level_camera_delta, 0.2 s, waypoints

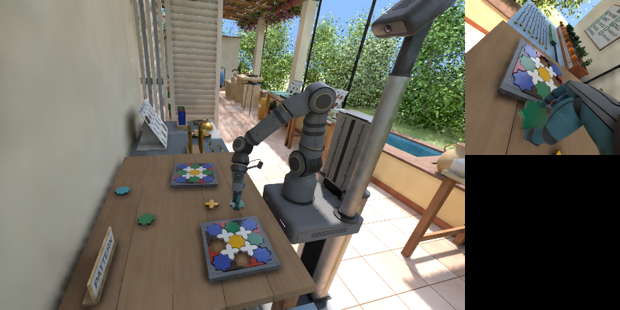R 53 506 639, 0 100 1, -20 1 -98, 28, tips 12 11 104, 13 66 105, 6 37 53. Base. Camera 561, 3 43 90, 100 -7 0

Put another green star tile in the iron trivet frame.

R504500429499498501485t500509499i501492499m500500501
